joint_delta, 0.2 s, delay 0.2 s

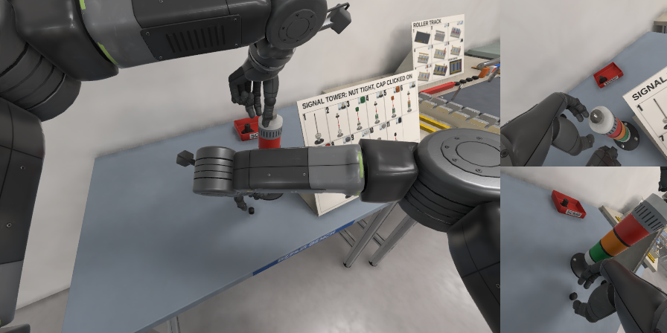R joints 108 -6 -97 88 -117 97 -66, 491 118 53, 0 0 -100, 94 -33 0, 29, tips 15 25 124, 24 69 125, 6 69 125, -10 40 67, -21 39 60. L joints 135 19 -101 86 85 -101 99, 567 101 256, 1 -1 -100, -78 -63 0, 32, tips 15 -24 125, 24 -71 125, 6 -70 126, -10 -40 66, -22 -39 60. Torso joints 161. Base. Head 13 31. Camera 180 25 466, 71 20 -67, 23 -97 -4

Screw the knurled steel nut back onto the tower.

R500499500500500501501501t500499500i500500500m500500500r500499499l501500499 L466397498329482504450499t500500500i500501500m500500500r500499499l500500500 B500500500
